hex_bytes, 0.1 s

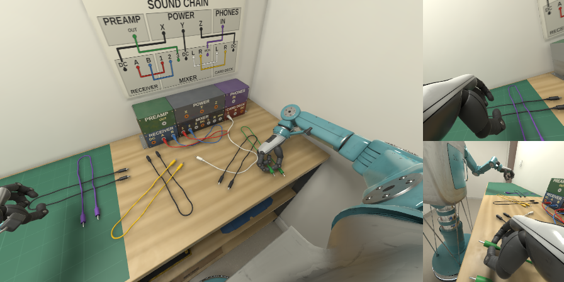R 216 490 330, 9 79 -60, -99 0 -15, 0, tips 19 35 106, 19 56 108, 7 44 65. L -436 392 174, 4 88 47, 74 29 -61, 12, tips 17 -28 107, 17 -66 108, 6 -44 74. Base. Head -31 45. Camera 512, 0 71 71, 100 0 0

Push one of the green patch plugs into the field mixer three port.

8068037F8800800800FFF8007E68137FA819813800800800800800800800800800E0D800800800800800800800800800800800800800800
